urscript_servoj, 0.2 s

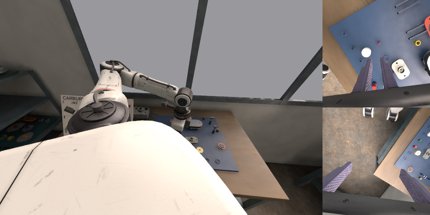R joints 132 5 -104 68 132 -97 61, 441 5 423, 0 0 -100, 0 100 0, 128. L joints 88 91 -102 130 80 -79 -4, 302 383 103, 0 1 -100, 68 73 1, 22. Torso joints 383. Base. Head 70 38. Camera 100 81 585, 27 74 -61, 94 -34 0
servoj([2.3044, 0.0813, -1.8232, 1.1953, 2.3104, -1.6921, 1.0646]) # right
rq_move(0) # right
servoj([1.5303, 1.5948, -1.7852, 2.2663, 1.3961, -1.3799, -0.0649]) # left
rq_move(212) # left
set_torso([0.383])
set_base([0.000, 0.000, 0.0000])
set_head([1.2200, 0.6623])

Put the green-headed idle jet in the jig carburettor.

servoj([2.3019, 0.0841, -1.8244, 1.2023, 2.3092, -1.6865, 1.0668]) # right
servoj([1.5194, 1.4376, -1.8189, 2.2811, 1.3624, -1.3509, 0.1147]) # left
set_torso([0.386])
set_base([0.000, 0.000, -0.0001])
set_head([1.2186, 0.6625])
